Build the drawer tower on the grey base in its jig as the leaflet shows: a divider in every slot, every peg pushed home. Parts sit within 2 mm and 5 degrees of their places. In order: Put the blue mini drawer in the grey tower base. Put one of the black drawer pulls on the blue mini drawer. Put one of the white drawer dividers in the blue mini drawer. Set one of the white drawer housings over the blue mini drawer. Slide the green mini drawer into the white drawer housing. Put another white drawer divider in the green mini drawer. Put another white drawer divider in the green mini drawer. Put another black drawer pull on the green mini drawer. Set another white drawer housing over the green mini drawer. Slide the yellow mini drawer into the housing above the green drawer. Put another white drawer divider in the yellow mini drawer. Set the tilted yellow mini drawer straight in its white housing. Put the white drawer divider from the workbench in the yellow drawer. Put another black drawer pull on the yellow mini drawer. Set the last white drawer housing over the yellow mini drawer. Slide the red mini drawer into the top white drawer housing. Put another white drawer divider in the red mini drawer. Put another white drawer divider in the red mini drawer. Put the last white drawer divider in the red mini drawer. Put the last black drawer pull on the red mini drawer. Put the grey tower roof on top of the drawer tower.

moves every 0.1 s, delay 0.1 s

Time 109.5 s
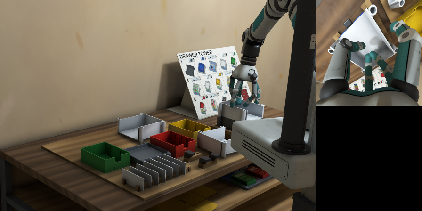C516 R587627715488599494432496573013t500471646i576476646m507505645r494504645l424476647e606518629

R482472484501486499500
R472487475501483499500
R468496471500482499500
R468500471500482499500
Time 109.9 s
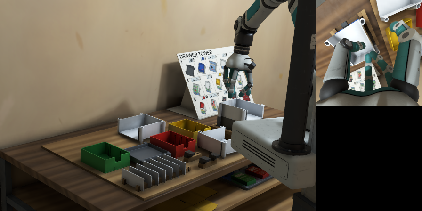C516 R578617706491599492417497555013t500471646i576476646m507505645r494504645l424476647e603511622

R467501470500482499500
R467501470501482500500
R467502471501482500500
R467502471500482500500
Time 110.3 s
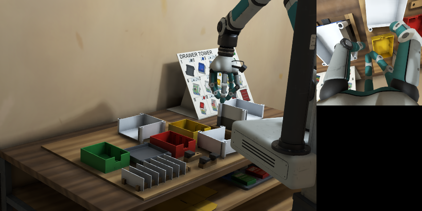C516 R563618693495600492405497530013t500471646i576476646m507505645r494504645l424476647e597506615

R467502471500482500500
R467503472501482500500
R467504472501482500500
R466504473501482500500
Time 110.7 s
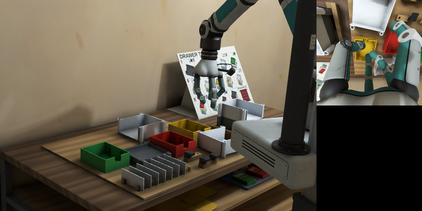C516 R547620680498600492400498502013t500471646i576476646m507505645r494504645l424476647e591504609

R466504473501482500500
R467505473501483500500
R467505473501483501500
R466504473501482501500
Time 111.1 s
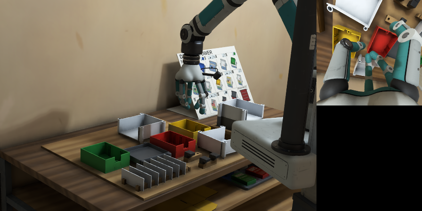C516 R532623668501600493403499475013t500471646i576476646m507505645r494504645l424476647e584504605

R466504473501482500500
R466504473500482500500
R467505473500482501500
R467505473501482501500
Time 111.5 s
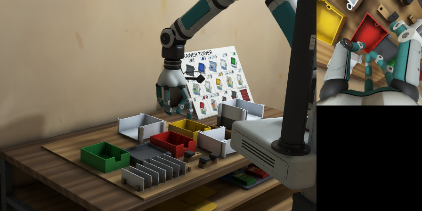C516 R516625656502600495414499449013t500471646i576476646m507505645r494504645l424476647e576505601

R467504473501482501500
R466504473501482501500
R467505473501482501500
R467505473501482502500
